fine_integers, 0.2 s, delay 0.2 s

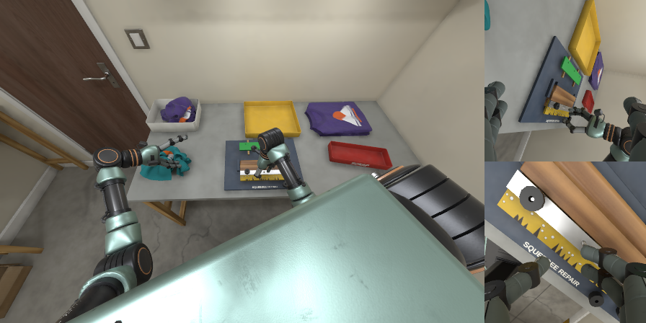R 402 -272 884, -1 0 -100, 37 -93 -1, 34, tips 0 -26 146, 12 25 147, -12 25 147. L 577 38 1009, 17 -85 -50, 10 -49 86, 126, tips 0 75 145, 12 -74 147, -12 -74 147. Base. Camera 116 -30 1554, 48 -23 -85, -42 -91 0
40220,-27192,88448,-30798,-5954,72,3377,0,-2582,14586,1151,2496,14660,-1152,2514,14661,57722,3828,100863,20905,2055,1187,12610,0,7516,14544,1151,-7407,14654,-1152,-7407,14654,0,0,0

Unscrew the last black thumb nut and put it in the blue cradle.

42820,-24214,88703,-30587,7225,24,3391,0,-2577,14592,1152,2545,14655,-1151,2607,14651,57736,3857,100853,20908,2044,1200,12610,0,7515,14544,1151,-7410,14652,-1152,-7410,14652,0,1,2
